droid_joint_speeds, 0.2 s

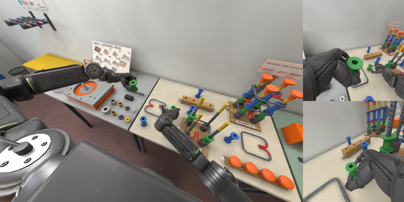R joints 28 0 -66 82 -34 -81 146, 541 67 68, 68 41 -61, 51 -86 -1, 23, tips 13 14 91, 14 64 91, 5 36 62, -8 34 55, -18 33 50. L joints 76 90 -86 117 119 -31 18, 457 277 265, -5 -71 -70, -100 6 0, 10, tips 15 -23 91, 15 -54 92, 5 -38 54, -8 -35 49, -18 -34 44. Torso joints 797. Base. Camera 123 33 641, 58 25 -78, 40 -92 0

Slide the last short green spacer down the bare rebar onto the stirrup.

[-0.19, -0.05, 0.29, -0.02, -0.25, 0.04, -0.08, 0.71, 0.000, 0.000, 0.000, 0.000, 0.000, 0.000, 0.000, 0.000, 0.000, 0.000, 0.000, 0.000, 0.000, 0.000, 0.000, 0.02, 0.01, 0.02, 0.01, -0.10, 0.01, 0.15, 1.00, 0.000, 0.000, 0.000, 0.000, 0.000, 0.000, 0.000, 0.000, 0.000, 0.000, 0.000, 0.000, 0.000, 0.000, 0.000, -0.003, 0.000, 0.000, 0.00]
